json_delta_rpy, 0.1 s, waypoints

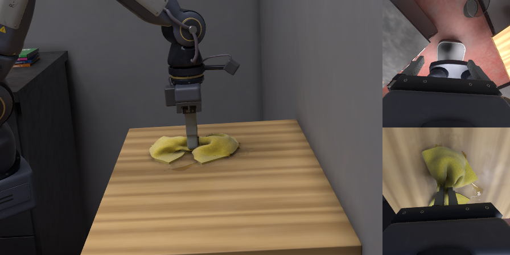R 377 -429 845, 1 -1 -100, -70 -71 0, 9. L 362 105 1131, 0 0 -100, 0 -100 0, 110. Camera -408 -1273 1221, 65 70 -29, 72 -69 -6

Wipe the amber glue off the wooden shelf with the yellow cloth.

{"right": {"position": {"x": 20.9, "y": 12.5, "z": -2.4}, "rotation": {"roll": 0.7, "pitch": 0.5, "yaw": -0.3}, "grip": 0.04}, "left": {"position": {"x": 0.1, "y": 0.0, "z": -0.1}, "rotation": {"roll": 0.0, "pitch": -0.1, "yaw": 0.0}}}
